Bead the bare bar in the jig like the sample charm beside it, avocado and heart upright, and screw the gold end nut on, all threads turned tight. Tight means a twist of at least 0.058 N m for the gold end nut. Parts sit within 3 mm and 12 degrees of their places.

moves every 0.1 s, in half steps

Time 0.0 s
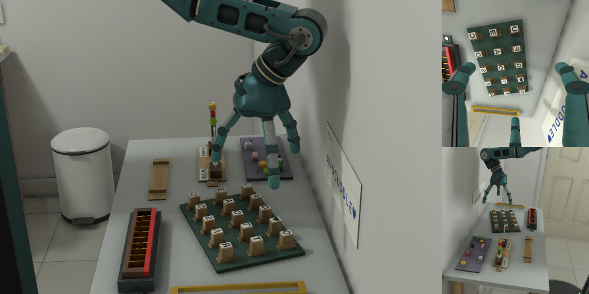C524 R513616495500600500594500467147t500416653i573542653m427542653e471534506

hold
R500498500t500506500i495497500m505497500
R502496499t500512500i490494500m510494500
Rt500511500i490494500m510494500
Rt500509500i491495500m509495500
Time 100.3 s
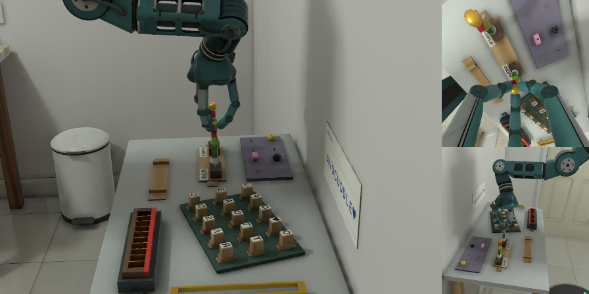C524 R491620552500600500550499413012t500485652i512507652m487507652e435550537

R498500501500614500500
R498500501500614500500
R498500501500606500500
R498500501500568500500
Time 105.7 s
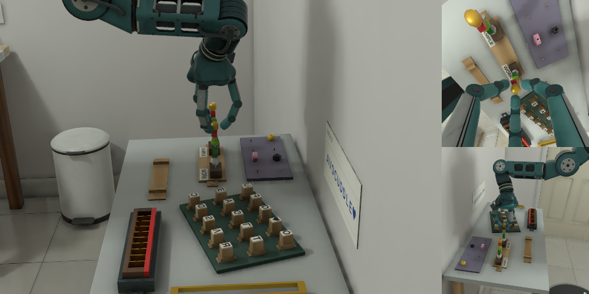C524 R491621552500600500565500424025t500479653i518510653m482510652e436549538

R500498500500398500500
R500500500500398500500
R500500500500404500500
R499498502500438500500
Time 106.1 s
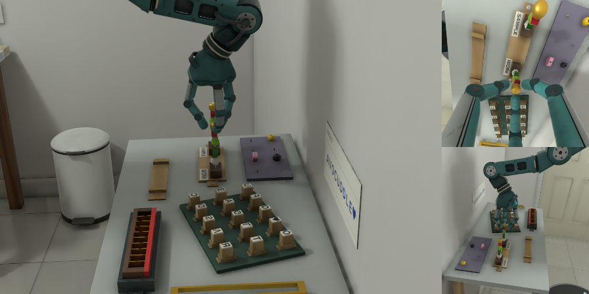C524 R491620552500600501599500483025t500479653i518510653m482511652e447538543

hold
R498500501500496500500
hold
hold
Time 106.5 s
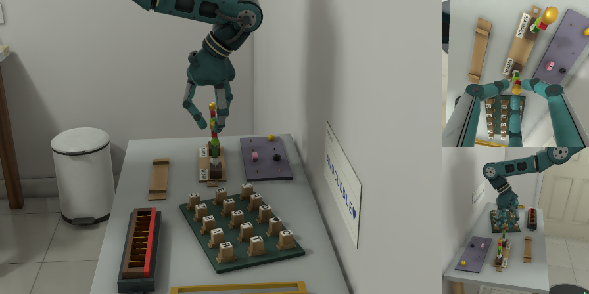C524 R491620552500600501599500488025t500479653i518510653m482511652e447537544

hold
hold
R502500501
hold
R502500499
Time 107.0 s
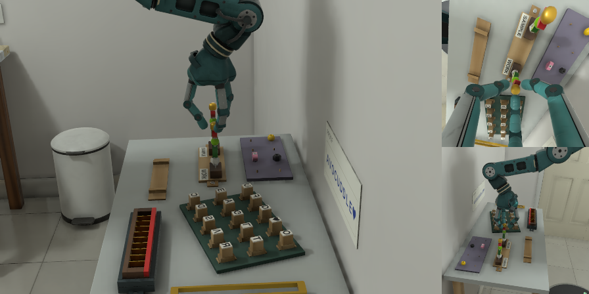C524 R491620552500600501599500488025t500479653i518510653m482511652e448536544

hold
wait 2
Rt500506500i495497500m503498501
R500500500500502500500
Rt500506500i495497500m504498501
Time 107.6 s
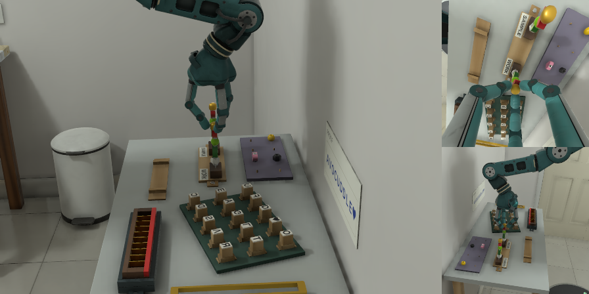C524 R491620552500600501599500487017t500484653i515508653m484509653e448536544

R500500500500504500500t500506500i495497500m505497500
Rt500502499i499499499m506497499
R500500500498502501500t500504498i495497497m505497497
R500500500498504501500t500508495i489494493m511494493
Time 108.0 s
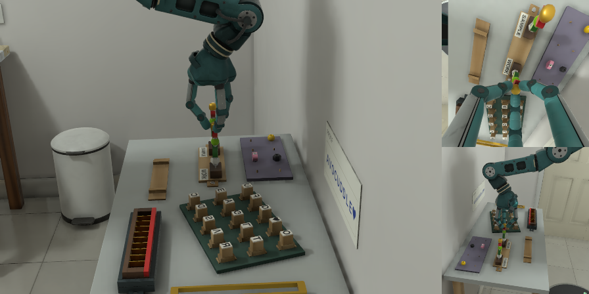C524 R491620552500600500599500485014t500486653i514508653m486508653e448536544

R500500500500508500500t500511495i487492493m512493493
R500500500500526500500t500510495
R500500500500548500500
R500500500500574500500
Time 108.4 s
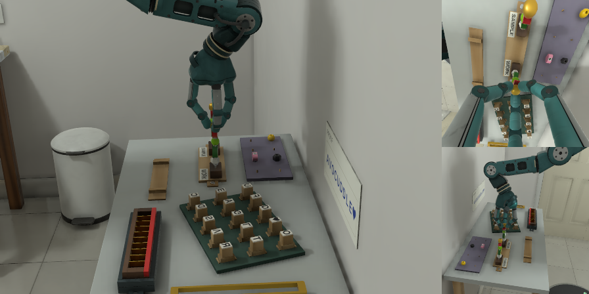C524 R491620553500600500592500461012t500487652i512507652m486508653e447538542

R499500498502594499500
R499500498502602499500m513492493
R499500498500604500500t500510495i486492492m515492491
R500500500500604500500t500512494i485491491m517490490
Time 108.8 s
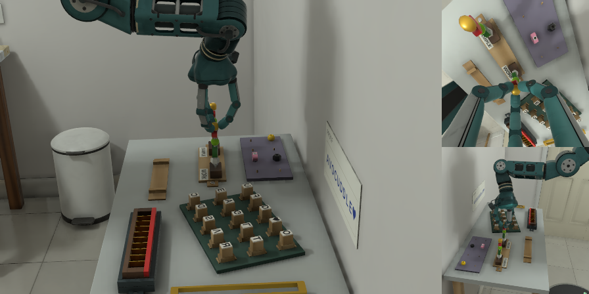C524 R491620552500600500544500410012t500487652i512507652m486508653e436549537

R500502500500606500500i484491490m518490489
R498502501500606500500
R498502499500598500500
R498500499500564500500
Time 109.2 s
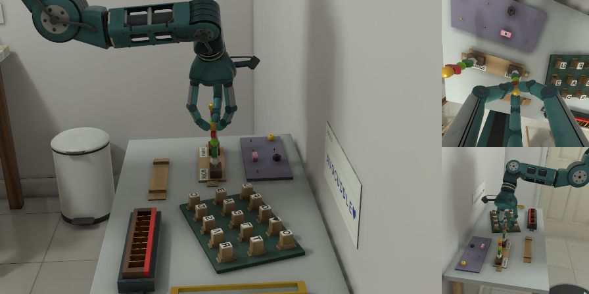C524 R491620552500600500475500403011t500489651i512507652m485509653e422558536

R498500501
hold
Rt500509495i485492491
Ri485493492
Ri485493492
R498502499i485493492
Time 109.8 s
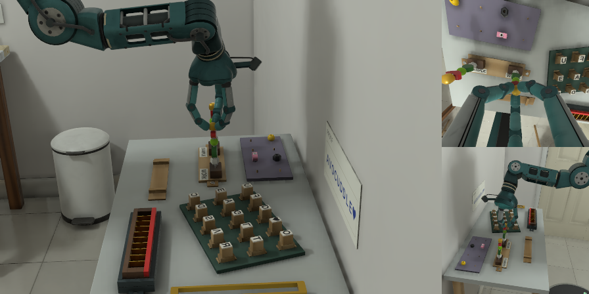C524 R491620552500600500471500404011t500489651i511507652m485509653e420559537

Ri484493492m520490489
Ri484494492m520490489
Ri484494492m520490489
Ri484494491m520490488
Ri484494491m520490488
R498502501500504500500i484494491m520490488
R499500502500510500500i484495492
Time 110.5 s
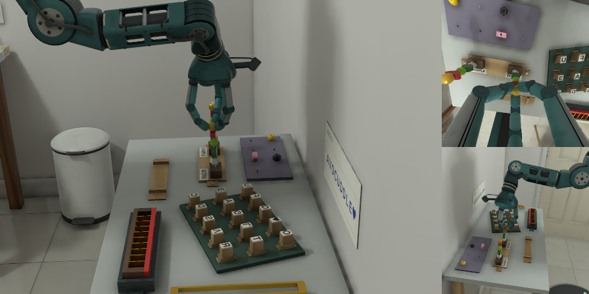C524 R491620552500600500469500405011t500489651i511506652m485509653e420559537

R501500502500518500500t499509496i484495492m520490488
R501502504502524499500i484495492m520490488
R501502504502528499500t499509496i484495492m520490488
R501502502500530500500t499508496i484496492m521490488
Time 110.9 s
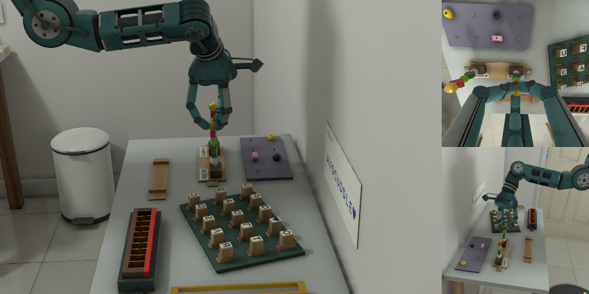C524 R491620553500600500454500411011t500489651i511506652m484509653e417561537

R501502502500524500500t499508496i484496492m521489488
Rt499508496i484496492m521489488
Rt499508496i484496492m521489488
Rt499508496i484496492m521489488
Rt499507496i484497492m521489488
Rt500504498i491498496m511494494
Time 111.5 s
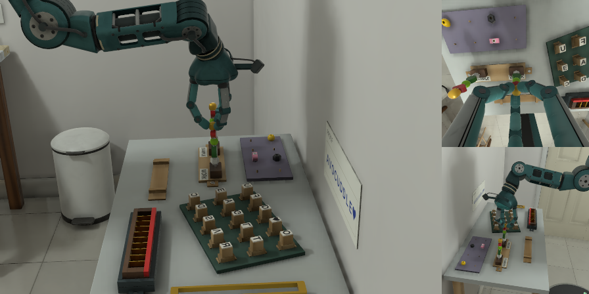C524 R492620553500600500447500415011t500489651i511506652m484509653e416561537

Rt500501500i499500500m501500500
Rt500499500i501500500m499500500
Rt500498500i502501500m499500500
Rt500498500i502501500m499500500
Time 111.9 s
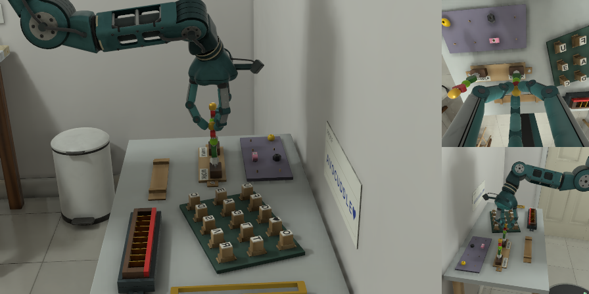C524 R491620553500600500447500415015t500488652i513507652m482510654e416561537

Rt500497500i502501500m499501500
Rt500490500i508505500m493504499
Rt500484500i512507500m490506499
R500498500t500486500i512507500
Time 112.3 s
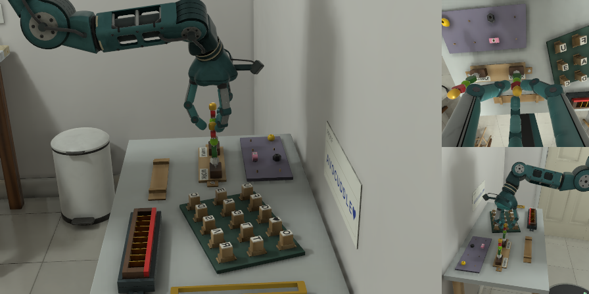C524 R491621553500600500447500415030t500478652i519511652m477513653e416561537

Rt500491501m496502500
hold
hold
hold
hold
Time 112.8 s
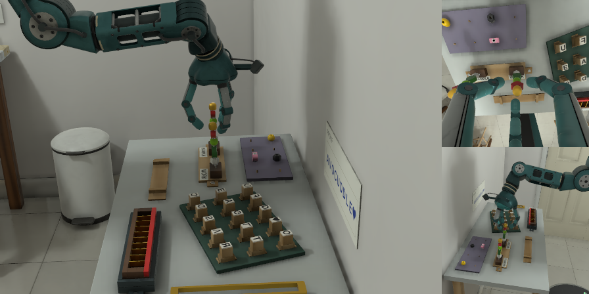C524 R491620553500600500447500415045t500469653i527516652m473516653e416561537

R500494500
R499482498
R498466499
R494448500
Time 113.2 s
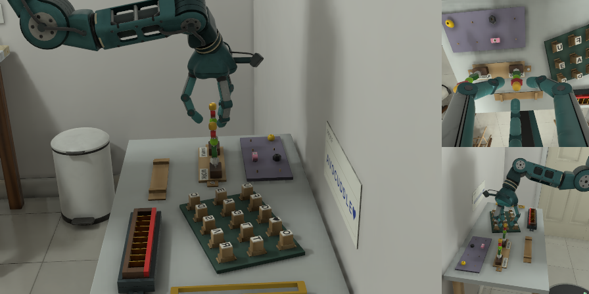C524 R491615553500600500447501415045t500469653i527516652m473516653e416561537

R490436501
R484432500
R479442500
R481458499
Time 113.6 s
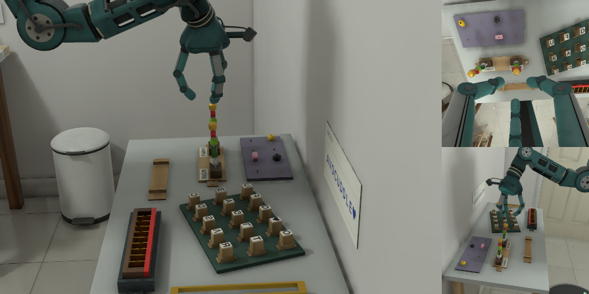C524 R487603553501600500447501415045t500469653i527516652m473516653e414562537

R487474499
hold
hold
hold
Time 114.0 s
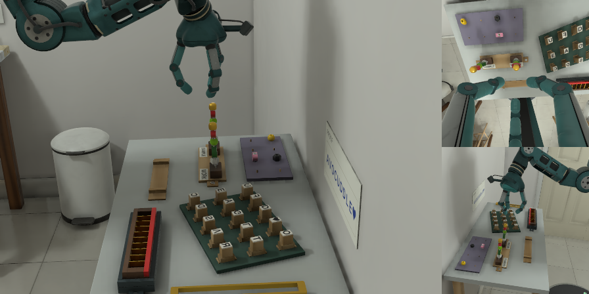C524 R486600553500600500447500415045t500469653i527516652m473515653e414562537

hold
hold
R502498499
hold
hold
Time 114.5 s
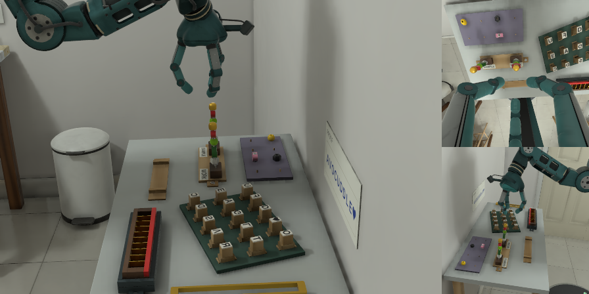C524 R487600553500600500447500415045t500469653i527516652m473515653e414562537

hold
hold
hold
hold
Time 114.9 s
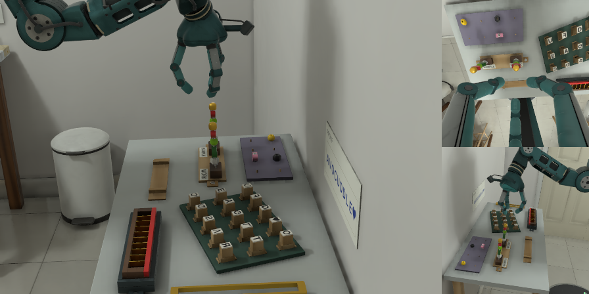C524 R487600553500600500447500415045t500469653i527516652m473515653e414562537

hold
hold
hold
hold
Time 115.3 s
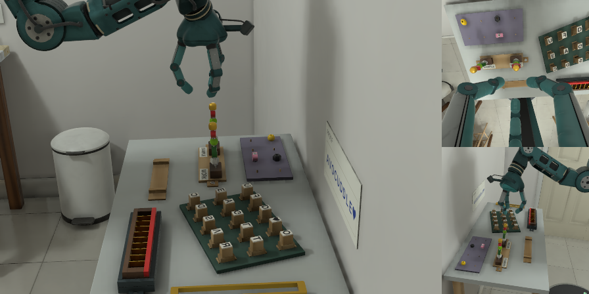C524 R487600553500600500447500415045t500469653i527516652m473515653e414562537

done
